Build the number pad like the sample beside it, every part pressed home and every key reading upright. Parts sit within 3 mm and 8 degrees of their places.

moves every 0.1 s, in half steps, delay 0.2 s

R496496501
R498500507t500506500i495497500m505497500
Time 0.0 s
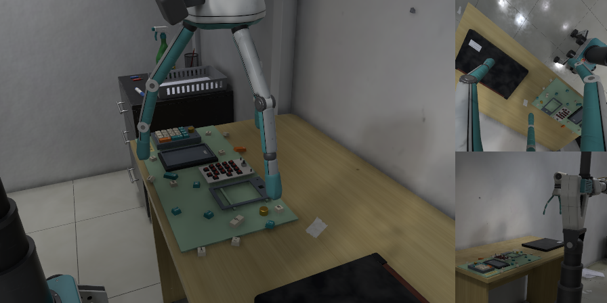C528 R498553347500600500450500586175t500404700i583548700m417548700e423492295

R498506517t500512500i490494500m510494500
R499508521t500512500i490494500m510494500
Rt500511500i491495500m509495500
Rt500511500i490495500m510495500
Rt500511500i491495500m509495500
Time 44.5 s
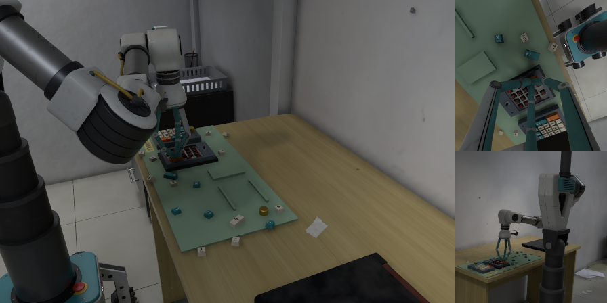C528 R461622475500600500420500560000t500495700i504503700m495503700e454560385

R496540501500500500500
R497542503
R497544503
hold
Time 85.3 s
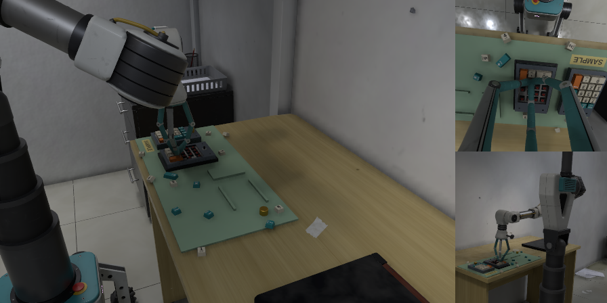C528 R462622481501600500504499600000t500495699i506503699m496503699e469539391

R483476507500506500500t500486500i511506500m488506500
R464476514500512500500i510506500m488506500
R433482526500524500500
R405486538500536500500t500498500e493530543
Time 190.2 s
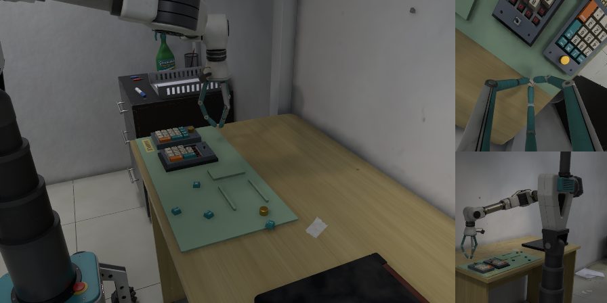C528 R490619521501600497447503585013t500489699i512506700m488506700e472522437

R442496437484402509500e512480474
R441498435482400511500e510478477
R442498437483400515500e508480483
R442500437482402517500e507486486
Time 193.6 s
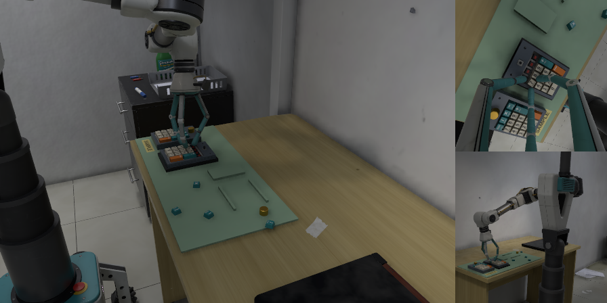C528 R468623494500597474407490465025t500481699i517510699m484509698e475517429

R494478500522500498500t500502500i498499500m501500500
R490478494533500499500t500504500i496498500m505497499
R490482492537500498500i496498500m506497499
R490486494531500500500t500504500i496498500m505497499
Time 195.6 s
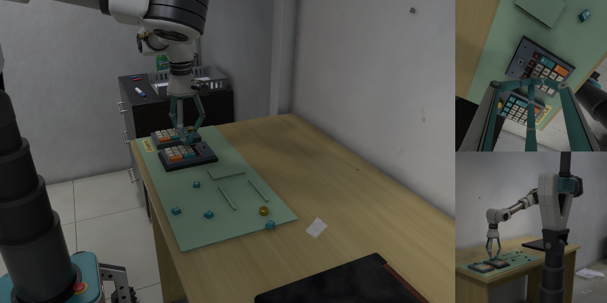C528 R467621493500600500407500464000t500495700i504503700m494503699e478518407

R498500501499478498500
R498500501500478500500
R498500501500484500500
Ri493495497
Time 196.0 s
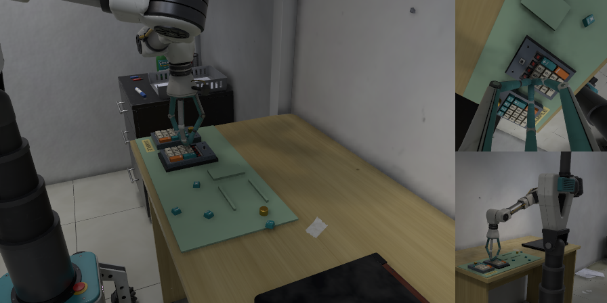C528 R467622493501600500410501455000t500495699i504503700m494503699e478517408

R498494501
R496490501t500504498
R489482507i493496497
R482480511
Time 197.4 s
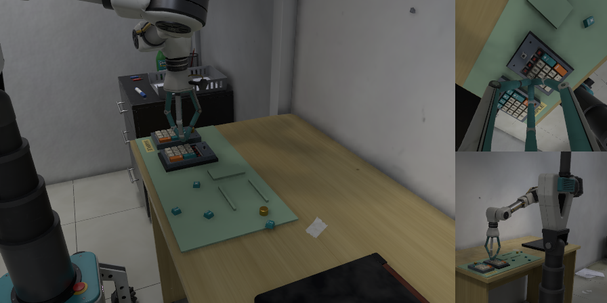C528 R465619494501600500413501451000t500495699i504503700m494503699e478515409

R505514497
R500514500
R496518501
R496522501
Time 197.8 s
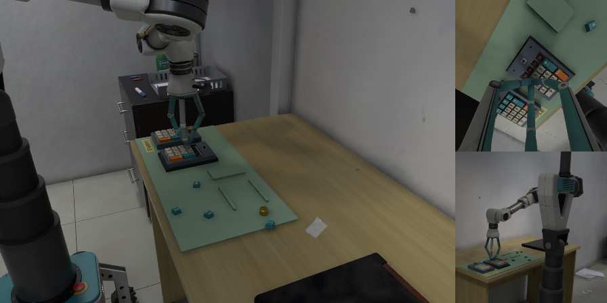C528 R468621493501600500413501451000t500494699i504503700m494503699e478516408

R496530501
R498538501499500502500
R498542501
Ri493496499
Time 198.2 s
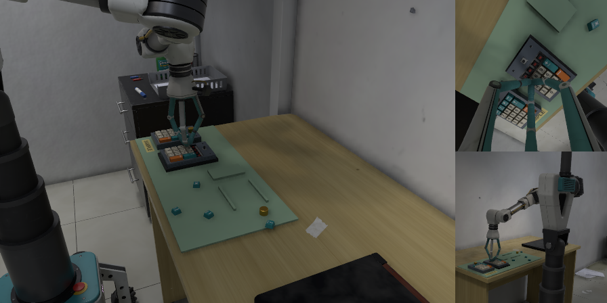C528 R467622493501600500413501451000t500495699i505504699m495503698e478517409

hold
Rt500504499i492495500
hold
Rt500505499i492494500
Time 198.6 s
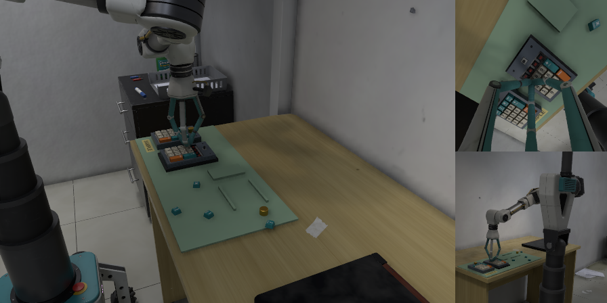C528 R468623494501600500413501451000t500495699i505504698m495504698e478517409

R496538499
R496520499
R496502499
R498490499t500500499i497497500m501499500
R497480497500502500500t500492500i506503501m494504501
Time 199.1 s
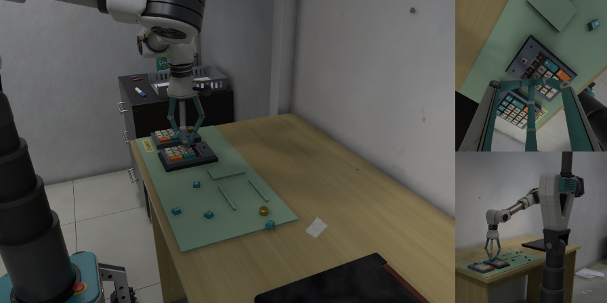C528 R467622493500600500413500451000t500495699i505504698m495503698e478517409

R499478488502506499500t500487500i512506500m489506500
R503480472502514499500t500488500i512507500m490506500
R512486443500526500500
R520488414500540500500t500498500e496488414
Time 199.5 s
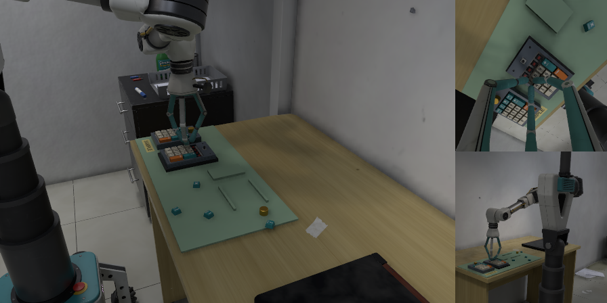C528 R468620492500600500412500452018t500484699i512507699m487507699e478516408

R527490385500552500500e489484381
R531492368500562500500
R533494359500566500500
R534496358500566500500
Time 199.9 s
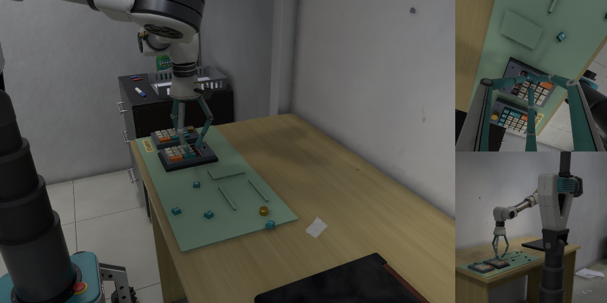C528 R472618477500600500403500475027t500480699i517510699m483510699e477514394

R534498358500566500500
R534500358498566501500
R534500358498568501500e437484380
R533500361498566501500e433482390
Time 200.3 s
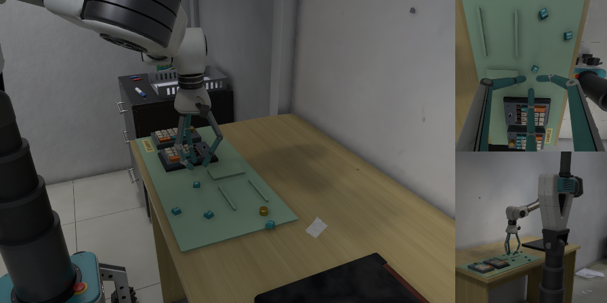C528 R478618452500600501401500516027t500480699i517510699m483510699e471513369

R532506371500562500500e435484406
R525514386500554500500
R518524414500540500500
R514526443498526501500
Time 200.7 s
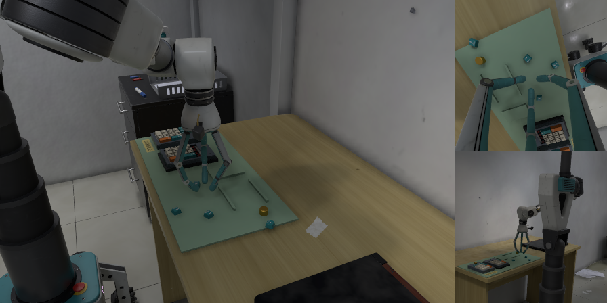C528 R484619428500600501415499552027t500480699i517510699m483510699e459510349

R507524473498514501500
R502516491
R498508501
hold
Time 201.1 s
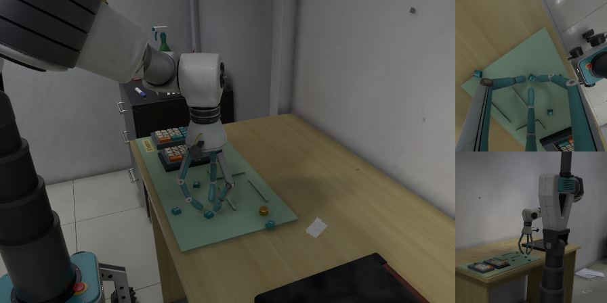C528 R487623418499600501424499565027t500480699i517510699m483510699e454510342

hold
R498498501
hold
R498500501
R496506499499500498500
R495512497
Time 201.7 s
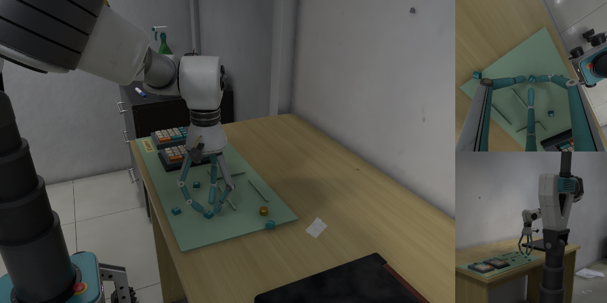C528 R487624418499600500424499565027t500480699i517510699m483510699e454511343

R495516497499502498500
R496518499
R498514501
R499508502t500502500i498498500m502499500
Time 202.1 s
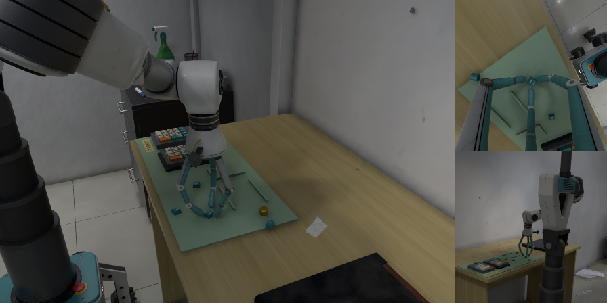C528 R487626417500600500425500566027t500480699i517510699m483510699e454512343

Rt500504500i496497500m506496500
Rt500504500m503498500
Rt500504500i496498500m503498500
Rt500504500i496498500m504498500
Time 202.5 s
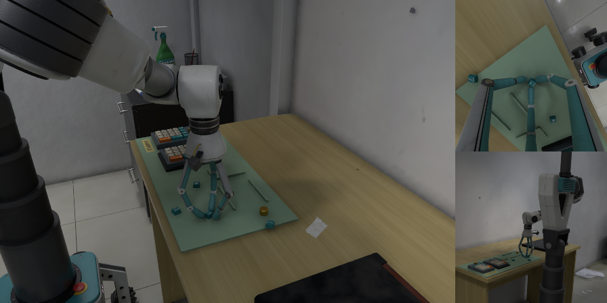C528 R487628418500600500425500566020t500483699i515508699m487507699e454513343

Rt500504500i495498500
Rt500501499i496498498m503499499
Rt500502499i495498498m504499498
R498496501
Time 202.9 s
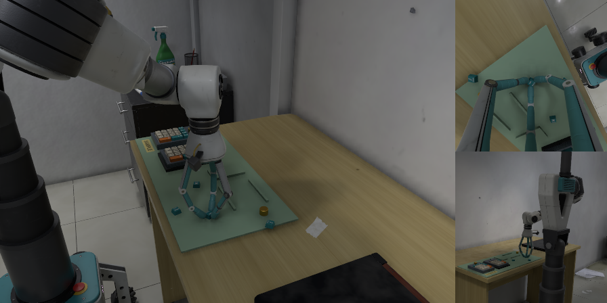C528 R487628418500600500425500566014t500488699i513507700m488506700e454513343

R498486501
R497472503500498500500i495498498
R495458514500494500500
R493450529500486500500
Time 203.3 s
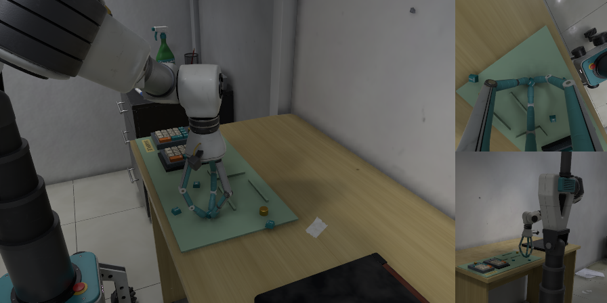C528 R487627418500600500425500566013t500489699i512506699m488506699e454512343

R491450560501472502500
R486460589502456506500e545490552
R484474618502442506500e563494580
R482488635502434508500
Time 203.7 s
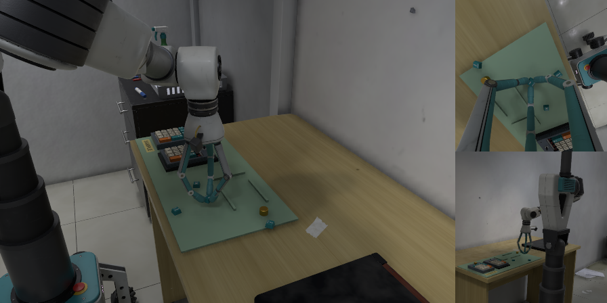C528 R486620424500600501418499558013t500489699i512506699m488506699e455510344

R479494646504430507500
R478496649506428507500i495499499m505499499
R478496649508428506500
R479498646508428506500e545508622
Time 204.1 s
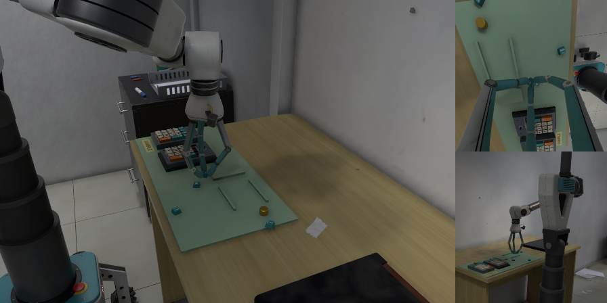C528 R483618447495600501402494522013t500489699i512506699m488506699e467510361

R480500636508434506500e535506617
R483504621507442504500i495498498e526506603
R486510589507456502500
R489514559506470500500
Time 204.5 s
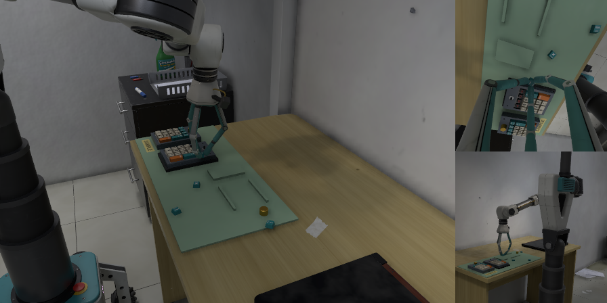C528 R479618472490599502403490479013t500489699i512506699m488506699e475512383

R494512531504484501500
hold
R499502502m505499498
hold
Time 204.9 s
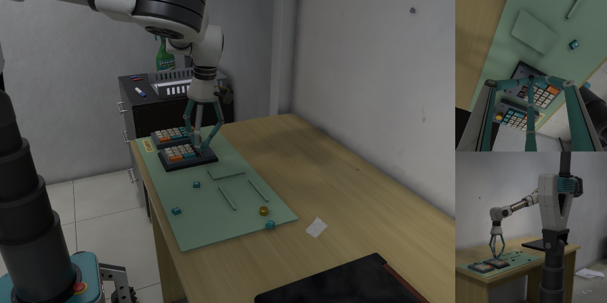C528 R478620482488599503408490462013t500489699i512506699m488506699e477514394

hold
hold
hold
R498506499501502502500
R499512496502502506500i495499499
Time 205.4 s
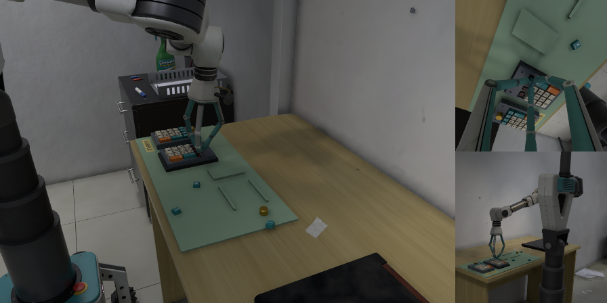C528 R478620482488599503408490462013t500489699i512506699m488506699e477515395

R499514496
R498512499
hold
R496504501
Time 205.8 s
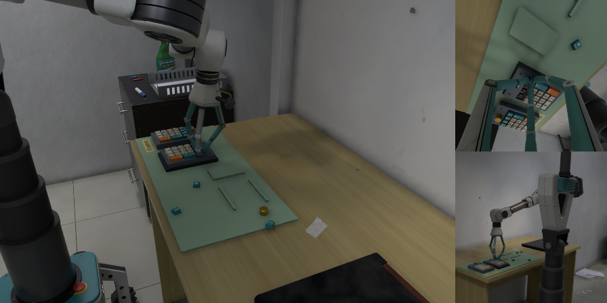C528 R478622481485599504408488463013t500489699i512506699m488506699e477516394

hold
R498502501i496499499m504499499
Rt500501500i499500500m501500500
Rt500499500i501500500m499500500
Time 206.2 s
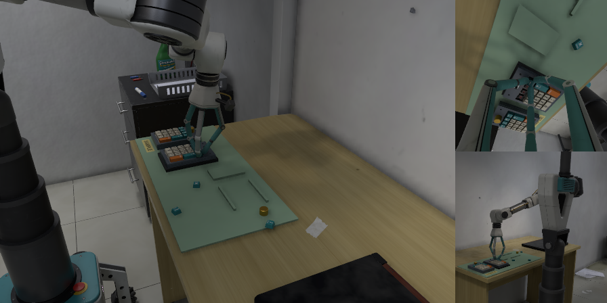C528 R478623482485599504408488463013t500489699i511506699m487506699e477516394

Rt500498500i502501500m499500500
Rt500497500i503501500m499501500
Rt500496500i503502500m499502499
Rt500496500i504502500m498502499
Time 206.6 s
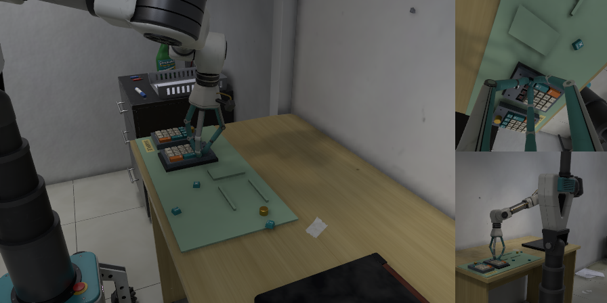C528 R478624482485599504408488463015t500488698i512507699m486507699e477517394

Rt500496501m499501500
R498498501t500496501i503501501
R498494501
R498488501t500496501i501500500
R495482503498500494500i499500500
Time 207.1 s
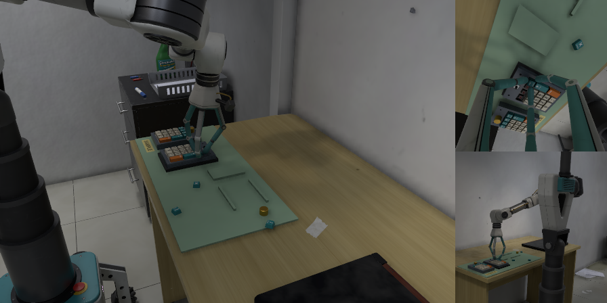C528 R478624482486599504408488463021t500485698i516509699m484508699e477517394

R489476507496500486500t500500501i497499500m502500501
R484478509495500481500t500503500i495498500m504499500
R480482511492502479500t500504500i495498500m504498500
R480486510493502483500t500505500i495498500m505497500
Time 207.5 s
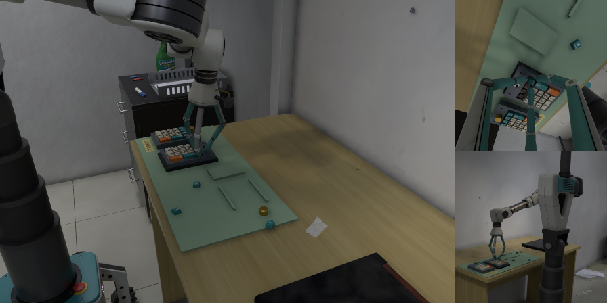C528 R477621482488599504408491463023t500482699i516509700m485508699e477515394

R484490509496502486500t500504500i496498500
R491494505498500492500t500505500i496497500m504498500
R495496503t500505500i496497500m504497500
Rt500504500i496497500m504497500
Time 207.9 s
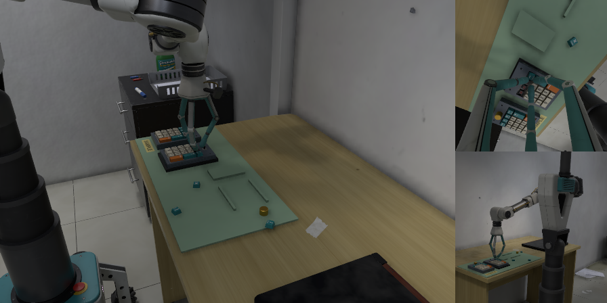C528 R475619483499600500407499464011t500487699i510506700m490506700e478514397

Rt500505500i495498500m504497500
Rt500505500i496498500m504498500
R499498498t500505500
R507504494t500505498i493496497m508496497
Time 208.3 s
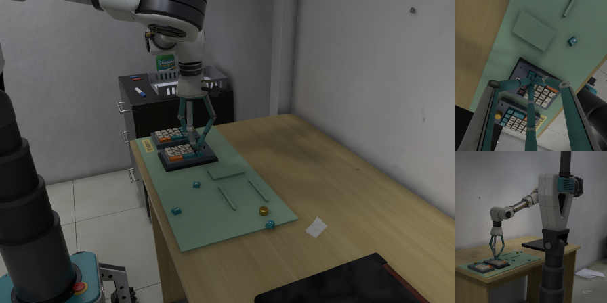C528 R475619483501600500407500464001t500493700i506503700m494503700e478514398

R513510488t500505498i491495497m508495497
R512512491t500505498m508495497
R505510495i492495497m508495497
R498508501
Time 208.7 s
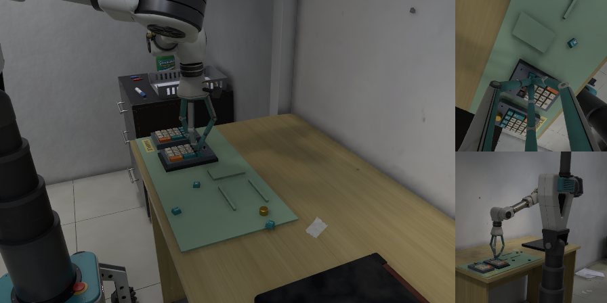C528 R476620482501600500407500464000t500494700i505503700m495503700e478514397

R496506501500502500500
R496504501500512500500
R498502501501520502500e499500498
R498502501500522500500
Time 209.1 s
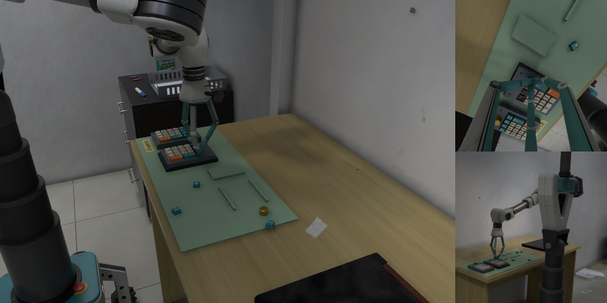C528 R477621482501600500407500464000t500494700i504503700m495502700e478515396

R498502501500516500500
hold
hold
R498506501
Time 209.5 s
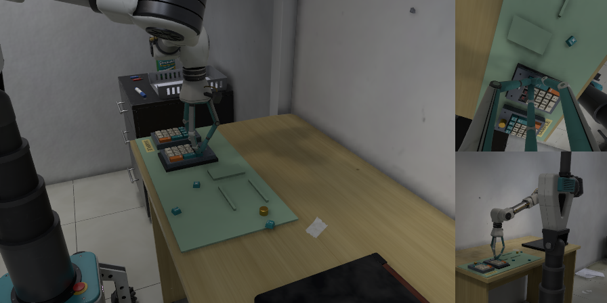C528 R477621482500600500403500474000t500494700i504502700m495502700e478515396

R498512501t500505498m507496497
R498522501
R498532501
R498538501
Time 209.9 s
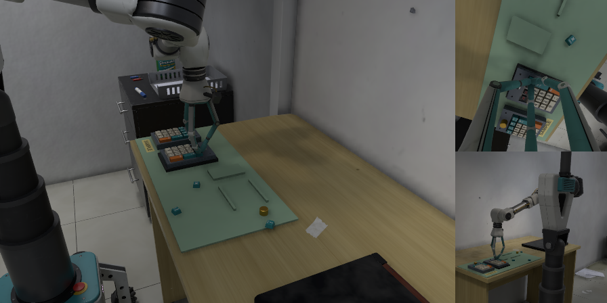C528 R477622482500600500403500475000t500494700i505502700m495502700e477515396

R498542499
R498542499
R498542499m507495499
Rt500505499
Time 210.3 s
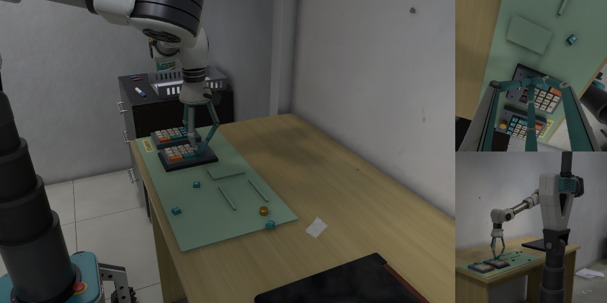C528 R477622482501600500403501475000t500494699i506503698m496503698e477516397

hold
hold
R498522499
R498502499
R498490499t500501499i496498500m502498500
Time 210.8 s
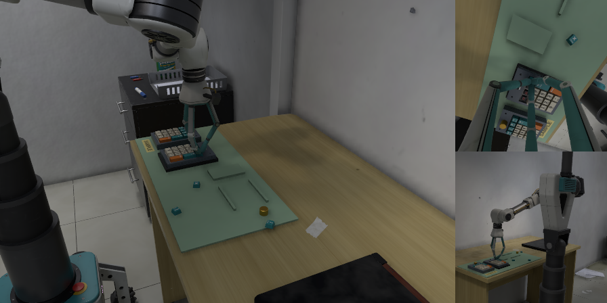C528 R477622482501600500403501475000t500495699i506503698m496503698e477516397

R498482499500502500500t500493499i505504500m493504500
R497480495500510500500t500487500i511507500m488507500
R495480489500522500500t500488500i511507500m489507500
R496486478500544500500
